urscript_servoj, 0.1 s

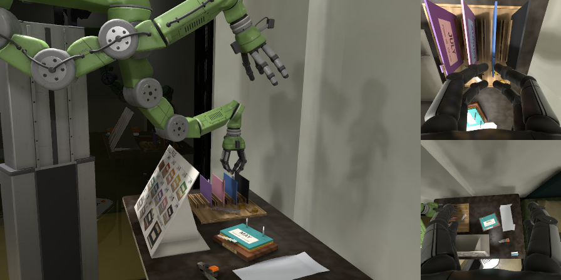R joints -56 57 48 17 151 107 -127, 465 405 563, 23 50 -83, 87 -48 -5, 126, tips 18 -74 147, 18 74 147, -18 74 147, -18 -74 147. L joints 82 13 17 74 134 130 -67, 148 659 159, 2 1 -100, 47 88 2, 8, tips 18 12 146, 18 -12 147, -18 -12 146, -18 12 146. Torso joints 815. Base. Camera 1063 -484 578, -66 72 -20, 73 68 2
servoj([-0.9691, 0.9894, 0.8365, 0.2927, 2.6431, 1.8640, -2.2194]) # right
rq_move(0) # right
set_thumb([0.018, -0.074, 0.147]) # right
set_index([0.018, 0.074, 0.147]) # right
set_middle([-0.018, 0.074, 0.147]) # right
set_ring([-0.018, -0.074, 0.147]) # right
servoj([1.4358, 0.2350, 0.3013, 1.2836, 2.3373, 2.2714, -1.1695]) # left
rq_move(238) # left
set_thumb([0.018, 0.012, 0.146]) # left
set_index([0.018, -0.012, 0.147]) # left
set_middle([-0.018, -0.012, 0.146]) # left
set_ring([-0.018, 0.012, 0.146]) # left
set_torso([0.815])
set_base([0.000, 0.000, 0.0000])

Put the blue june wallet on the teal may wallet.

servoj([-0.9677, 0.9892, 0.8392, 0.2919, 2.6423, 1.8672, -2.2218]) # right
servoj([1.4841, 0.3073, 0.2705, 1.1783, 2.3755, 2.1800, -1.1735]) # left
rq_move(239) # left
set_middle([-0.018, -0.012, 0.147]) # left
